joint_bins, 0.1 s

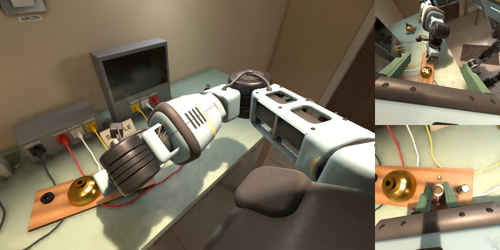R joints 116 37 -92 128 45 -92 -84, 510 -136 827, 59 -6 -81, -11 -99 -1, 27. L joints 100 32 -28 106 115 -91 125, 453 90 1083, -17 -85 -51, -81 41 -42, 110. Torso joints 310. Base. Camera 203 -61 1220, 54 -55 -64, -72 -70 0

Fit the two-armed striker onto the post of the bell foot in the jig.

128 128 128 128 128 128 128 0 128 128 128 128 128 128 128 255 128 128 128 128
